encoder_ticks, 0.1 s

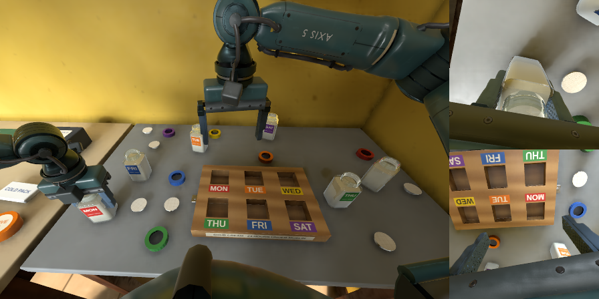R joints 109 27 -87 101 -71 98 -104, 411 -69 220, 0 0 -100, 0 100 0, 110. L joints 110 64 -119 119 -88 76 -125, 391 286 46, 0 1 -100, 6 -100 -1, 54. Torso joints 287. Base. Head -8 41. Camera 113 -11 443, 75 -10 -66, -13 -99 0
3292,2354,1060,3193,1244,3166,862,110,3301,2781,689,3398,1045,2917,629,54,287,0,0,2048,1961,2516

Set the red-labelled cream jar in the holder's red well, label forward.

3288,2424,1057,3237,1239,3169,886,76,3324,2763,716,3399,1080,2949,634,44,287,0,0,2048,1961,2516
